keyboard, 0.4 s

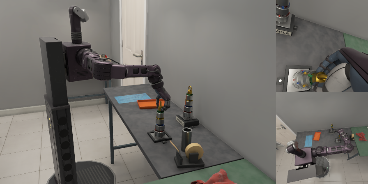R 125 498 1150, -26 96 8, 92 27 -29, 19, tips 13 23 104, 18 54 105, 3 56 105, -10 50 102, -23 52 92. Base. Camera 1478, 0 34 94, 100 -1 0

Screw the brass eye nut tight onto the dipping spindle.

> e14 x13 thumb 0 -16 5 index 0 9 2 middle 0 8 2 ring 0 1 0 little 0 1 0
